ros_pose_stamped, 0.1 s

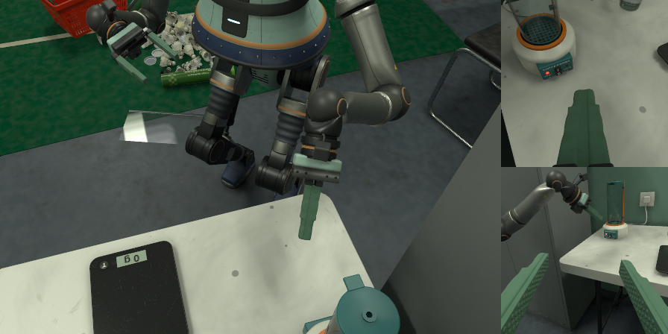R 374 -62 205, 28 96 -7, 94 -28 -18, 80. L 568 393 147, 71 22 -67, 37 -92 9, 0. Camera 943 486 824, -54 -29 -79, -48 88 0
right_pose: {position: {x: 0.3738, y: -0.0623, z: 0.2054}, orientation: {x: -0.622, y: -0.385, z: -0.506, w: 0.457}}
right_gripper: {position: 0.0800}
left_pose: {position: {x: 0.5680, y: 0.3933, z: 0.1474}, orientation: {x: -0.894, y: -0.191, z: -0.405, w: 0.035}}
left_gripper: {position: 0.0000}

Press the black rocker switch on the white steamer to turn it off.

right_pose: {position: {x: 0.3737, y: -0.0622, z: 0.2055}, orientation: {x: -0.622, y: -0.385, z: -0.505, w: 0.458}}
left_pose: {position: {x: 0.5936, y: 0.4101, z: 0.1122}, orientation: {x: -0.898, y: -0.248, z: -0.357, w: 0.069}}
left_gripper: {position: 0.0004}
